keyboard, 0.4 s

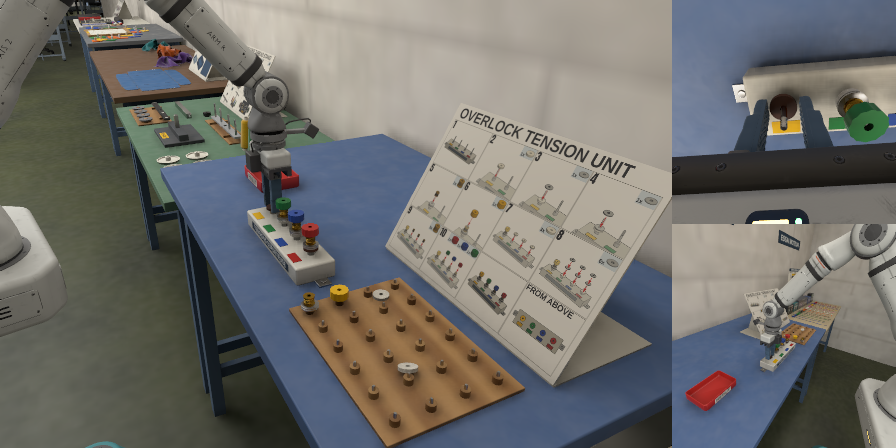R -133 440 996, -1 100 0, 45 0 -90, 30. Camera 497, 0 44 90, 100 1 0

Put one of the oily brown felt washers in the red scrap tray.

> r3 x10
